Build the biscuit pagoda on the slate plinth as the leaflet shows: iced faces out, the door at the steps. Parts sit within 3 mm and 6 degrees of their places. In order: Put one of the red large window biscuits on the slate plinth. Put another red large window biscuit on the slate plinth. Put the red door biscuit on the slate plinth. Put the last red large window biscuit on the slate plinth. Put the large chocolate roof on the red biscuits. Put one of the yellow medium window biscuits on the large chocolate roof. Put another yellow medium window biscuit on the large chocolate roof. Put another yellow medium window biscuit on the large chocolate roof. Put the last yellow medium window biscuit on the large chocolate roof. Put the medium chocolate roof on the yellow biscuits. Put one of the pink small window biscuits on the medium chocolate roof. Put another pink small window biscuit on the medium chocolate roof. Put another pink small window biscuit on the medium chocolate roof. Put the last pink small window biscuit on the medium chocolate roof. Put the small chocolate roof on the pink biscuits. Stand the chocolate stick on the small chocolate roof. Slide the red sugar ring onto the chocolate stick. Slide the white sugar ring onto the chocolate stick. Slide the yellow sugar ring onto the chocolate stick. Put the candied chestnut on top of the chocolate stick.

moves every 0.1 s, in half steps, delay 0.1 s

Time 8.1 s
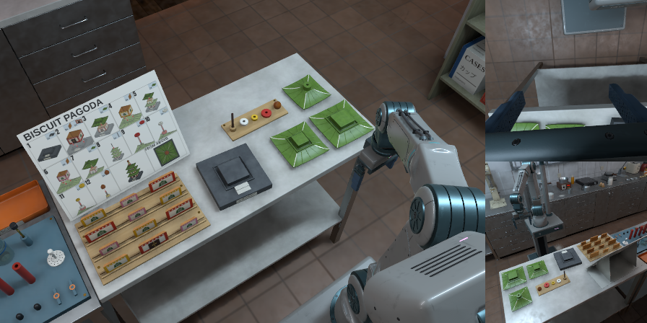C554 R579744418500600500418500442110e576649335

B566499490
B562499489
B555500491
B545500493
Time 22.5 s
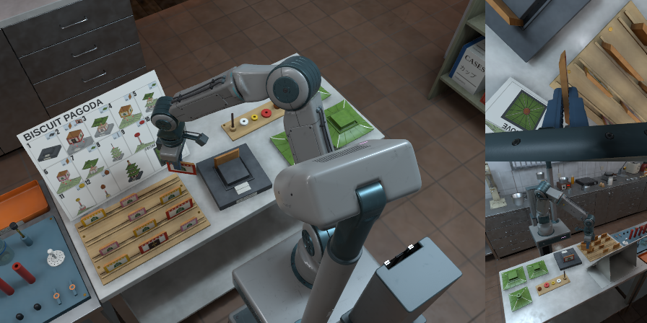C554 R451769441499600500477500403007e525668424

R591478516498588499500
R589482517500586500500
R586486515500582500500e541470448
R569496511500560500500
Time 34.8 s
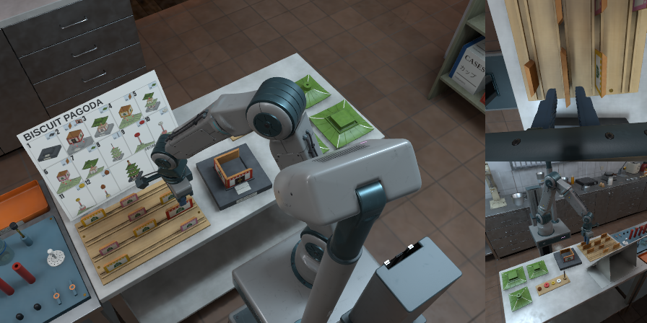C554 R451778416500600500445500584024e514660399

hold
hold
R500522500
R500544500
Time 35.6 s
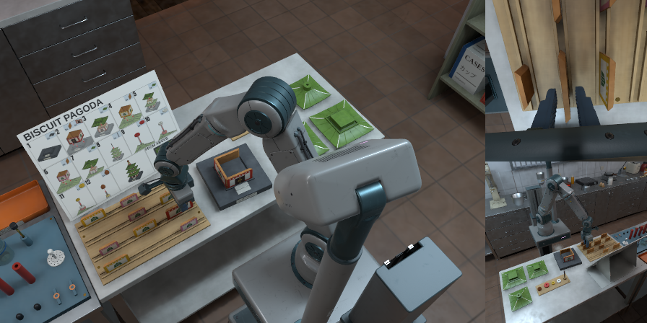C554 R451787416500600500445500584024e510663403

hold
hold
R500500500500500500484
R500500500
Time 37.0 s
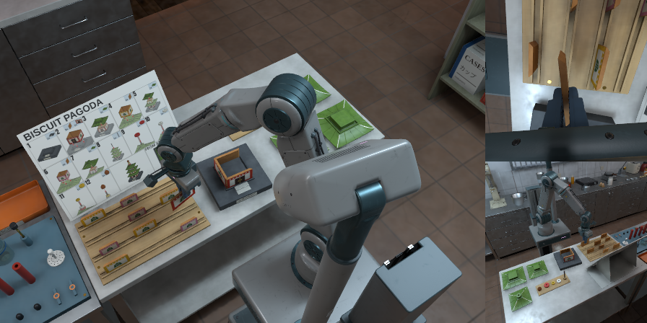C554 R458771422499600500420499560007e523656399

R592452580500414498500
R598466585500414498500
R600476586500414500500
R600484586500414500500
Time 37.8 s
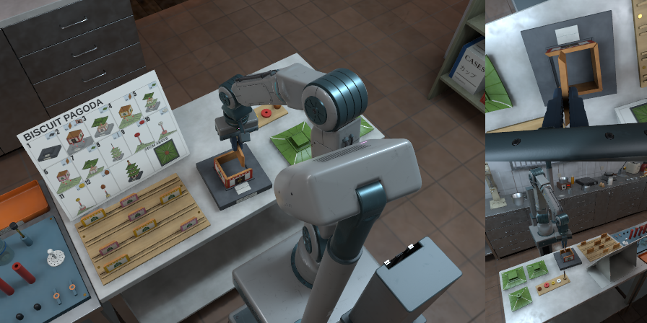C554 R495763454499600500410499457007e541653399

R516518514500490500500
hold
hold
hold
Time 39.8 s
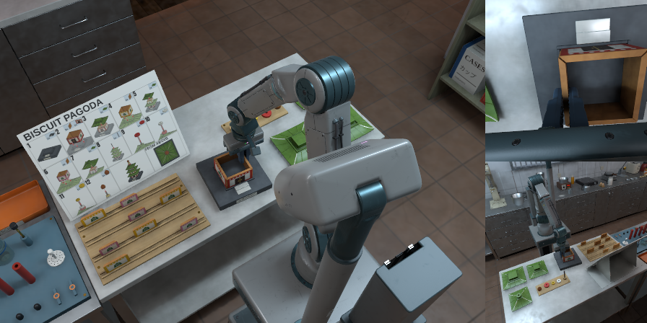C554 R496783456499600500412499453007e538659414

hold
R500500500500500500517
hold
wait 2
R502486500
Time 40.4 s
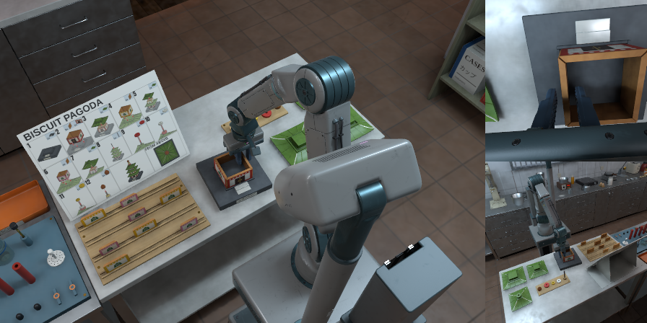C554 R496783455499600500412499453024e538659414

R502462500
R510444506
R524444514
R553458532500500500526
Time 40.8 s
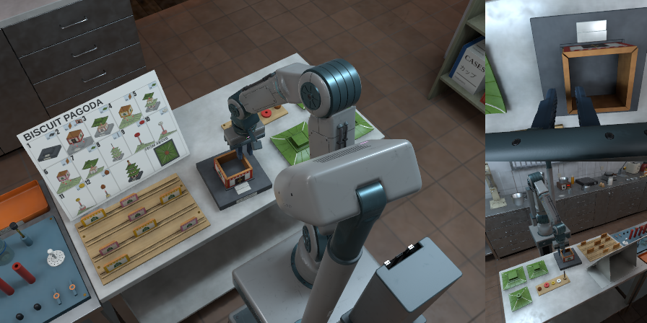C554 R498774457499600500412499453024e541656407

R587478550500498500500
R611496565
R621508570500496498500
R625514571500496498500
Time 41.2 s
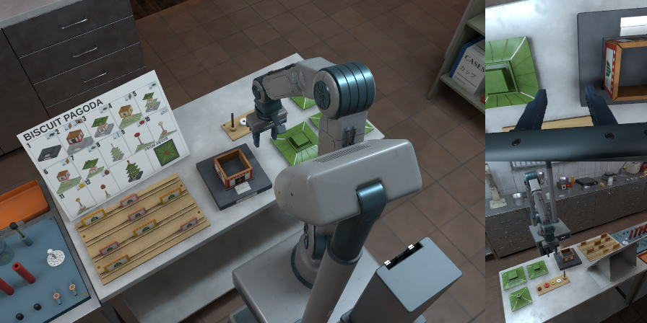C554 R516772467499600500412499452050e546655407

R625518571
R625518571500498500500e553524546
R623518572500496500500
R624518574502496500527
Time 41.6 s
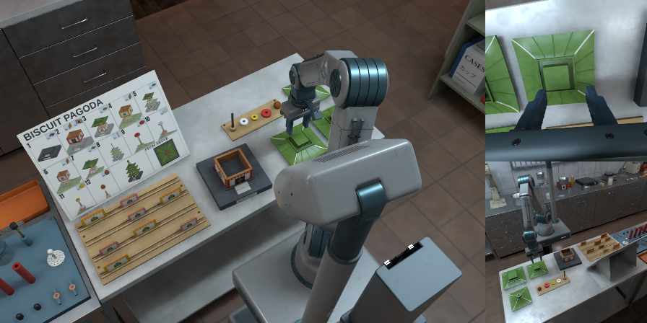C554 R544776484499600500414499449050e559660417

R624518574
R621518570502498500500
R616520566500496500500
R596522554
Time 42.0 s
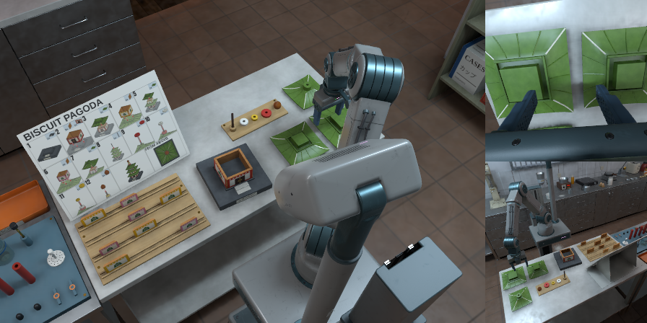C554 R569779498499600500415499447077e570668427

R568524539
R536518522501500498500
R513508509
hold
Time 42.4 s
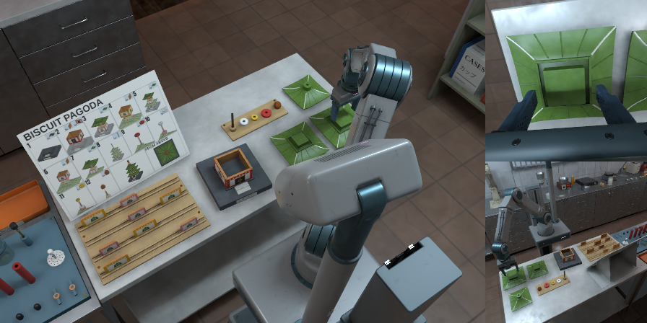C554 R579783504499600500415500447077e575673432

R500500500
R500500500
R500510500
R498526500
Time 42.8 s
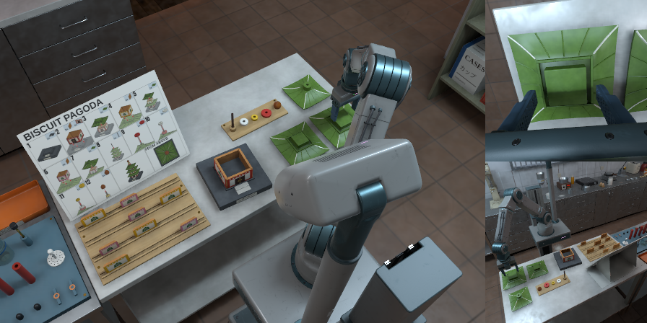C554 R579783504500600500415500447077e574673432

R498536500
R498532500
R500520500
R500510500
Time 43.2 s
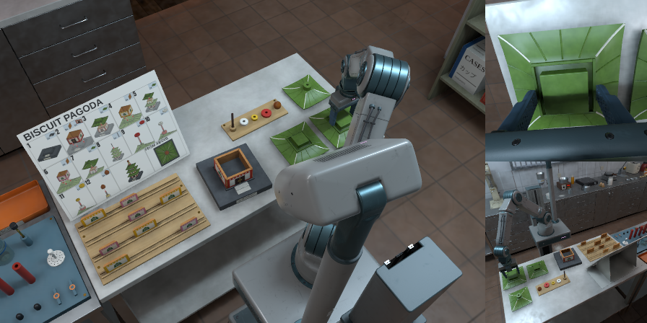C554 R578790504500600500415500447077e575676435

hold
hold
R500500500500500500479
hold
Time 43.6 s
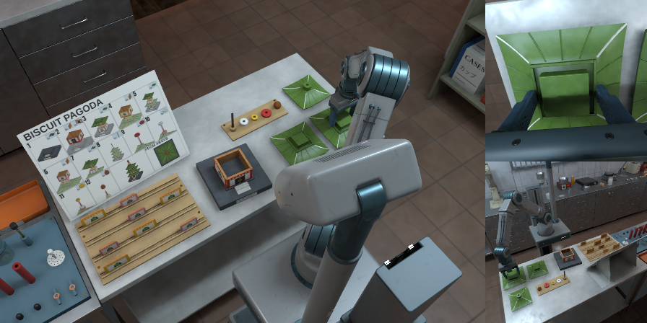C554 R578790504500600500415500447075e575676435

hold
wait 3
R495474497
R483448490e495472470
R456426474
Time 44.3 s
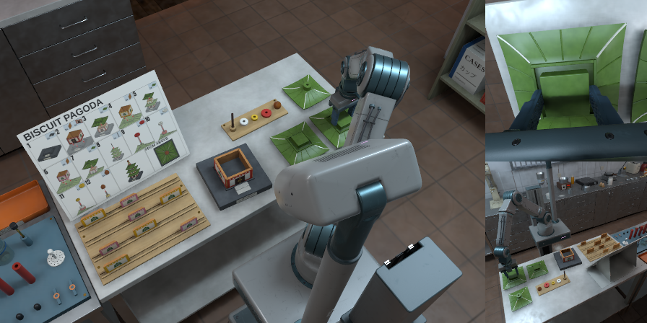C554 R578789504500600500415500447059e575675434

R429424454500502500500
R405434444500504500500
R395450436
R390464433
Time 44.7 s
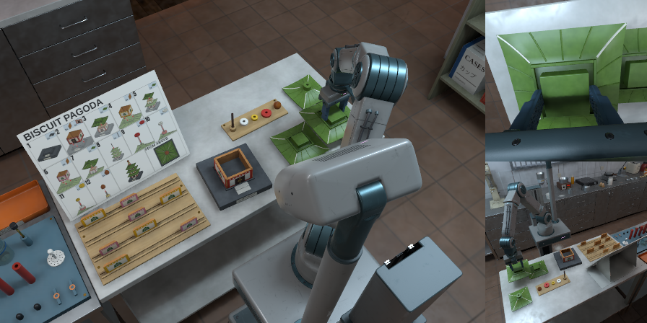C554 R565775496500600500415500448059e568665424

R388470433500502500500
R388472433
R388474433498504500500
R390474433
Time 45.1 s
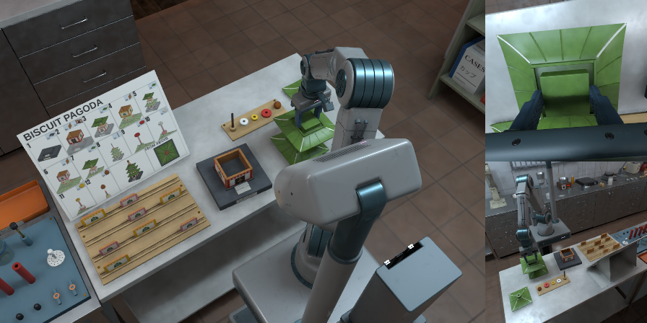C554 R543769482500600501414500449059e557657412

R388474433500502502500
R388474432500502502500
R390474431
R388478433500502500500
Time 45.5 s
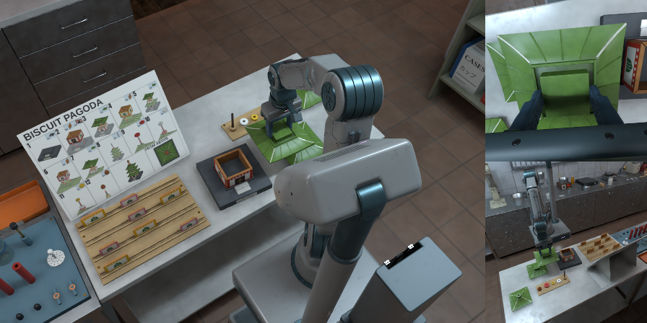C554 R517764466500600500413500451059e547653400

R391484435500502500500
R395496436500502500500
R405512442
R432526459
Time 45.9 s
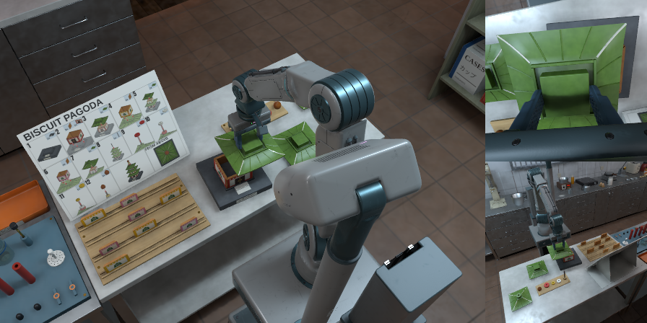C554 R498761454500600500412500452059e543652397

R464534478
R488524493e498508523
hold
hold
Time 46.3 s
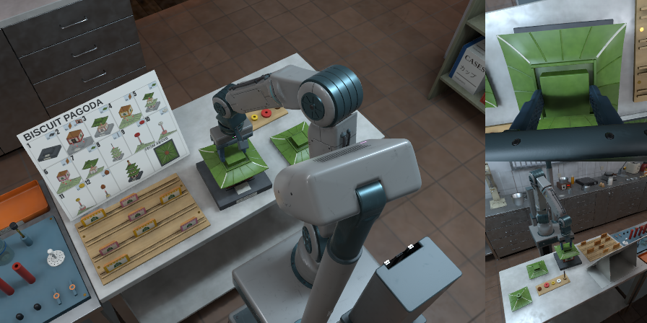C554 R488768448500600500412500453059e540654402

hold
R500506500
R500516502500502500500
R500518500
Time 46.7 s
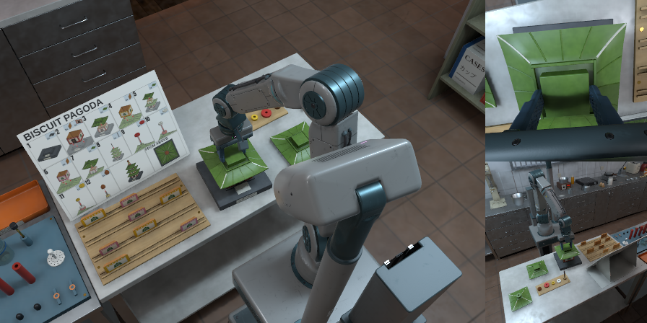C554 R488768449500600500412500453059e540654403

R500510500
R500506500
R502504500
hold
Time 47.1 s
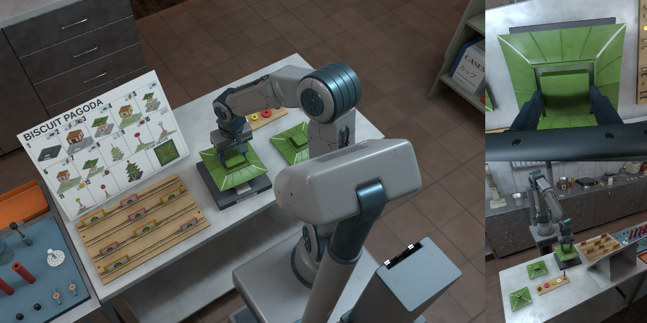C554 R488771449500600500412500453058e539655405

hold
R500498500
hold
R500500500500500500518
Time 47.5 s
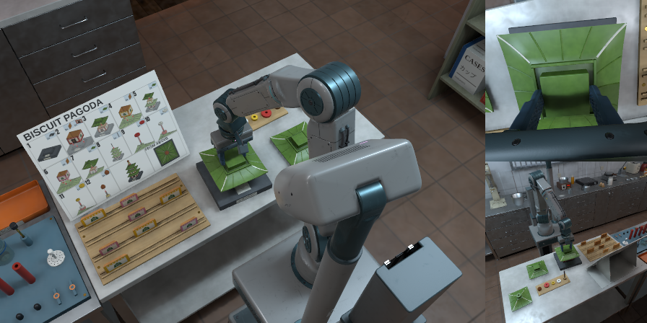C554 R488772449500600500412500453058e539655405

hold
hold
hold
R500498500
R498480499
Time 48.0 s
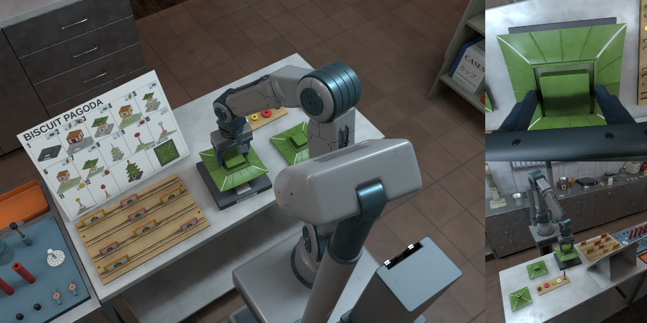C554 R488772449500600500412500453076e539655405

R494462493500504500474
R475456475500514500500
R453466452500526500500
R427486430500538500500
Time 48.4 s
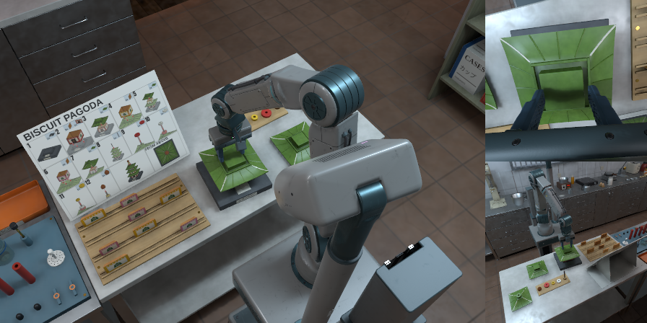C554 R485765445500600500409500459051e539653399

R412500415500548500500
R404512407500554500500
R404518405500554500500
R404520405499554502500
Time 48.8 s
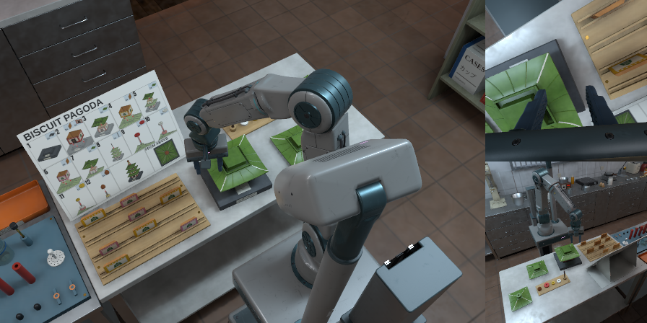C554 R467765428500600500400501492050e530654398

R404520407499556502474
R404520407500556502500
R404520405500556500500
R404520405500554500500
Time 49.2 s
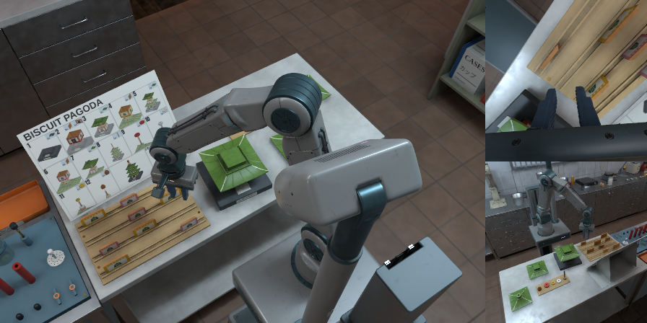C554 R447769408500600500405500530024e515659398

R404520407500554502500
R404520405500556502500e420538477
R404520407499556502500
R409522412499550502500
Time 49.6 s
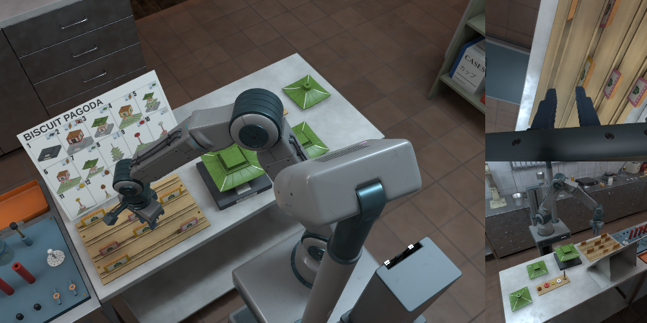C554 R428773389501600500423501564024e499667393

R420522419500544502500
R441522439500530502500
R462522464500516502500
R482514486
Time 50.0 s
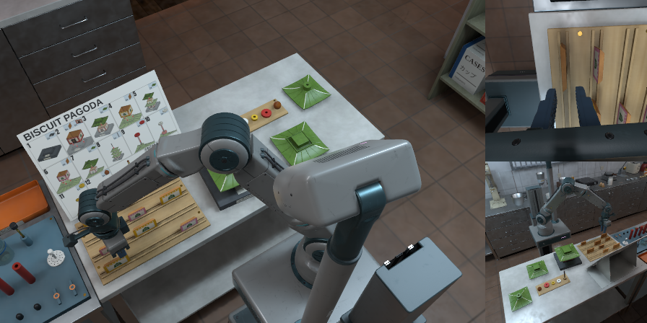C554 R413778374500600500443501582024e487674386

hold
hold
hold
R500500500500502500500
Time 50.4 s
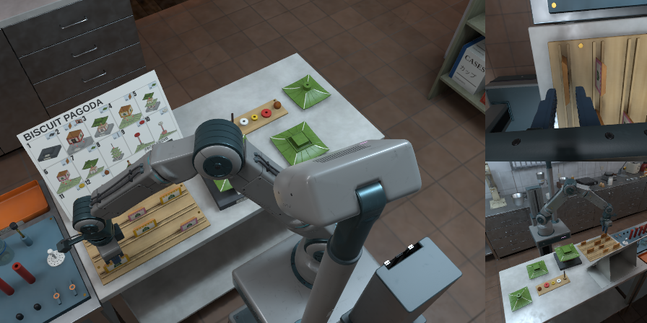C554 R412780373500600500444500583024e486675386

R500504500
R500522500
R500542500
R500548500
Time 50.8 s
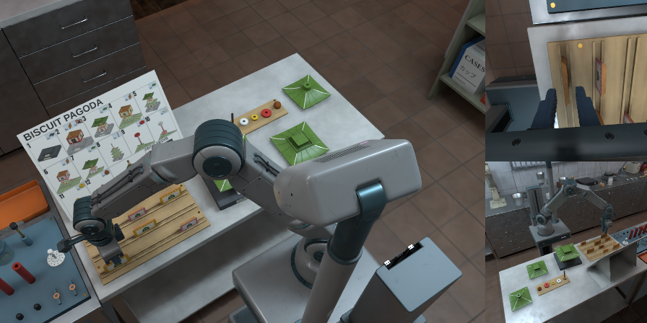C554 R412782373500600500445500583024e484676386

R500540500
R500522500
R500510500
hold
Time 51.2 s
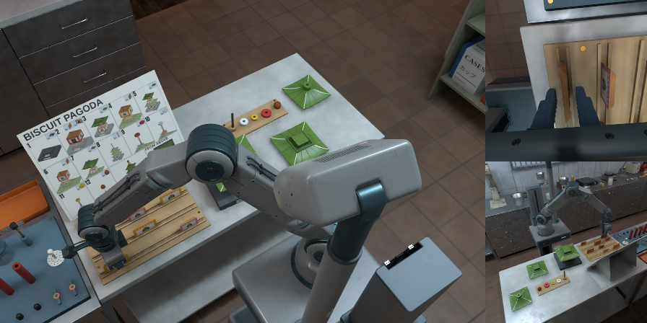C554 R411789373500600500445500583024e482679386

hold
R502500501500500500483
hold
hold
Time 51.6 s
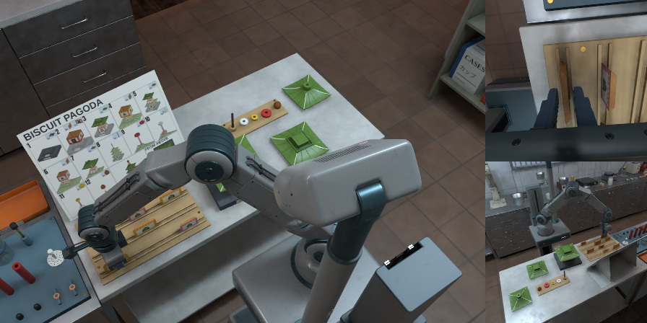C554 R412790373500600500445500583007e482679386

hold
hold
hold
R500476502500496500500
R506452507500486500500
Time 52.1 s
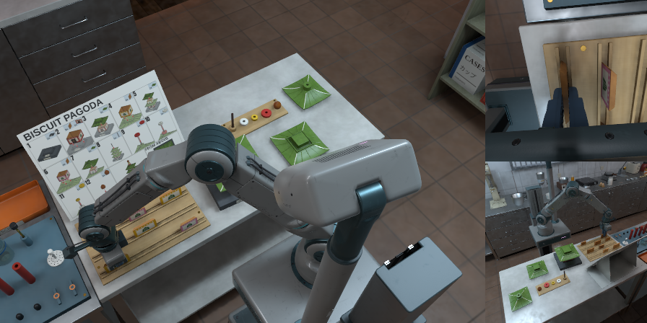C554 R412788373500600500444500583007e483678386

R523430525500462500500e545464530
R543428549500436500500
R561436571500416498500
R572448581500408498500
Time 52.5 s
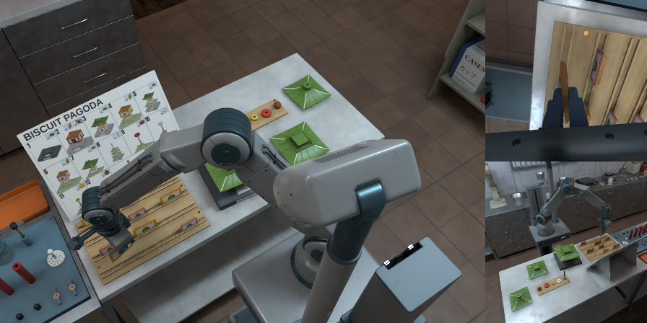C554 R417776380499600500421500561007e490672391

R575460586500404498500
R578468589500404498500
R579474591500404498500
R579478591500404498500e576476540
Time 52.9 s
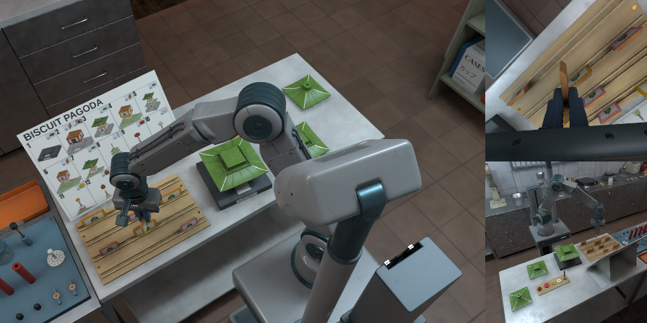C554 R435767400500600500400500490007e510662402

R579478591500404498500e577480536
R581478591500404498500e575482528
R580478589501404498500e573484521
R578478589502402500500
